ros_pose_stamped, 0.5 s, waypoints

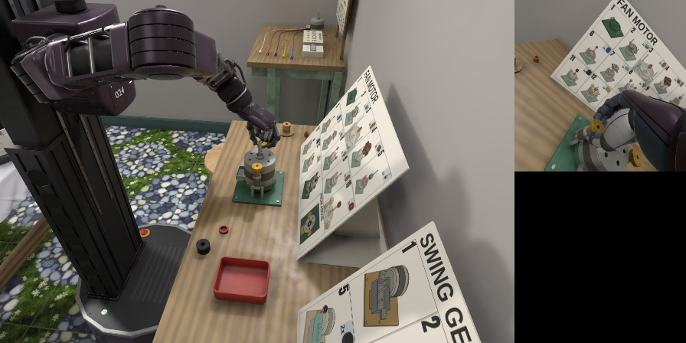R 472 -28 109, 0 0 -100, 100 -6 0, 21, tips 15 22 104, 19 55 105, 5 57 105, -8 35 48, -19 35 44. Base. Camera 543 -719 578, -9 77 -63, 99 12 0
pose: {position: {x: 0.4723, y: -0.0277, z: 0.1093}, orientation: {x: 0.729, y: 0.684, z: 0.000, w: 0.001}}
gripper: {position: 0.0213}
thumb: {thumb_x: 0.0149, thumb_y: 0.0223, thumb_z: 0.1045}
index: {index_x: 0.0190, index_y: 0.0553, index_z: 0.1048}
middle: {middle_x: 0.0054, middle_y: 0.0572, middle_z: 0.1046}
ring: {ring_x: -0.0083, ring_y: 0.0350, ring_z: 0.0480}
little: {little_x: -0.0185, little_y: 0.0345, little_z: 0.0436}
base: {forward: 0.0000, left: 0.0000, turn_left: 0.000}

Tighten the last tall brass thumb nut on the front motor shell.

pose: {position: {x: 0.4723, y: -0.0291, z: 0.1095}, orientation: {x: 0.586, y: 0.810, z: 0.000, w: 0.001}}
gripper: {position: 0.0288}
thumb: {thumb_x: 0.0133, thumb_y: 0.0183, thumb_z: 0.1044}
index: {index_x: 0.0193, index_y: 0.0598, index_z: 0.1047}
middle: {middle_x: 0.0055, middle_y: 0.0607, middle_z: 0.1046}
ring: {ring_x: -0.0082, ring_y: 0.0340, ring_z: 0.0511}
little: {little_x: -0.0176, little_y: 0.0330, little_z: 0.0473}
